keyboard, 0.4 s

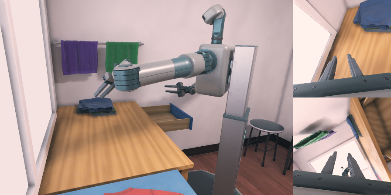R 186 406 1674, -94 -11 -33, 12 78 -61, 39. L -282 332 1150, -67 72 17, 61 41 69, 38. Base. Camera 1335, 1 28 96, 100 -3 0

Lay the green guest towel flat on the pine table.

R> a34 r32 s7 k15 j7 L> a31 w48 k1 e5 j11
